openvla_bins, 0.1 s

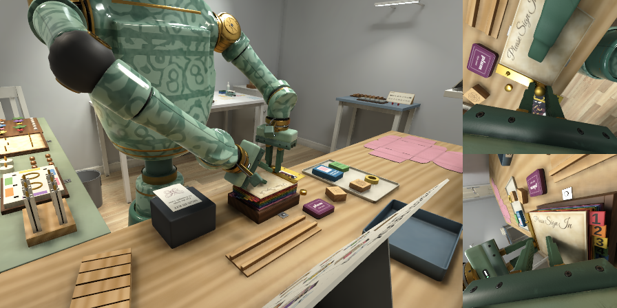R 93 58 729, 63 33 71, -45 89 -1, 25. L 127 38 798, -3 93 37, -80 -24 55, 21. Base. Camera 1212, 3 -93 -36

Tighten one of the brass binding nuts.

128 128 128 128 128 128 60 128 128 128 126 170 144 0 128 128 128
